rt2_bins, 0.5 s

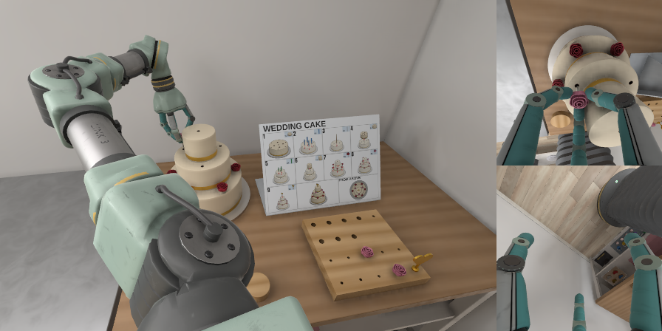R 385 -351 358, 0 0 -100, 0 100 0, 142, tips 0 -82 147, 71 41 147, -71 41 147. L 73 766 237, 11 -9 -99, 94 34 7, 24, tips 0 19 146, 17 -10 146, -17 -10 146. Base. Head 70 37. Camera 52 83 611, 27 75 -60, 94 -34 0

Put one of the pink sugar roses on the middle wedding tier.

0 128 128 128 128 128 128 0 128 128 128 128 128 128 128 128 128 127 128 107 128 128 128 239 128 128 128 128 128 128 128 128 128 128 128 128 128 128
